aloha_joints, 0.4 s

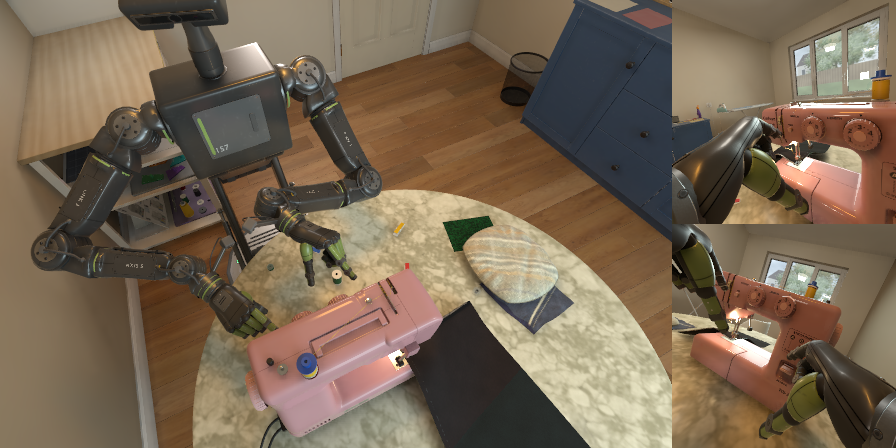R joints 50 53 -72 116 -2 -32 89, 523 -93 134, 42 48 -77, 81 17 56, 72, tips 15 -12 123, 15 106 124, 7 44 74, -10 40 66, -22 39 60. L joints 47 13 -66 115 -34 -111 101, 524 64 219, 76 -1 -64, -47 -70 -54, 69, tips 15 12 123, 15 -101 125, 6 -44 74, -10 -40 66, -21 -39 60. Torso joints 359. Base. Camera 833 -36 884, -53 21 -82, 42 90 -5
[0.813, 0.226, -1.145, 2.001, -0.601, -1.941, 1.755, 0.72, 0.015, 0.012, 0.123, 0.015, -0.101, 0.125, 0.006, -0.044, 0.074, -0.010, -0.040, 0.066, -0.021, -0.039, 0.060, 0.869, 0.929, -1.261, 2.031, -0.039, -0.554, 1.555, 0.75, 0.015, -0.012, 0.123, 0.015, 0.106, 0.124, 0.007, 0.044, 0.074, -0.010, 0.040, 0.066, -0.022, 0.039, 0.060, 0.359, 0.000, 0.000, 0.000]

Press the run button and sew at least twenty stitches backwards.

[0.778, 0.208, -1.094, 1.944, -0.624, -1.864, 1.741, 0.72, 0.015, 0.012, 0.123, 0.015, -0.105, 0.124, 0.006, -0.044, 0.074, -0.010, -0.040, 0.066, -0.021, -0.039, 0.060, 0.842, 0.884, -1.252, 1.922, -0.076, -0.483, 1.562, 0.75, 0.015, -0.012, 0.122, 0.015, 0.106, 0.123, 0.007, 0.044, 0.073, -0.010, 0.040, 0.066, -0.021, 0.039, 0.060, 0.359, 0.000, 0.000, 0.000]
